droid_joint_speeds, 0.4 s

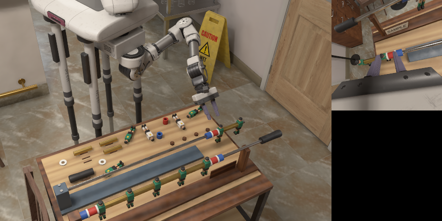R joints -84 108 78 132 99 54 -36, 717 53 211, 67 -14 -73, -36 -92 -15, 34. Torso joints 586. Base. Camera 1338 -1047 1371, -47 57 -68, 75 66 4

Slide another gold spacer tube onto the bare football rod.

[0.92, 0.02, -0.23, -0.25, -0.66, 1.33, 0.39, 0.69, 0.001, 0.000, 0.000, 0.000]
